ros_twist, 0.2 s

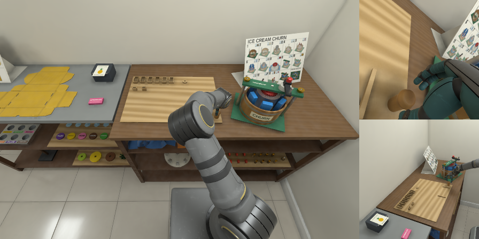R 570 -49 910, 0 0 -100, 87 -50 0, 46, tips 13 10 105, 20 69 105, 6 68 105. Base. Head 0 52. Camera 15 159 1543, 61 0 -79, 0 -100 0

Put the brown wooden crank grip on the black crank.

twist: {linear: {x: 0.001, y: 0.003, z: -0.072}, angular: {x: 0.00, y: 0.00, z: 0.00}}
gripper: {position: 0.046}
thumb: {thumb_x: 0.000, thumb_y: 0.000, thumb_z: 0.000}
index: {index_x: 0.000, index_y: 0.000, index_z: 0.000}
middle: {middle_x: 0.000, middle_y: 0.000, middle_z: 0.000}
cmd_vel: {linear: {x: 0.000, y: 0.000}, angular: {z: 0.00}}
head: {pan: 0.00, tilt: 0.00}
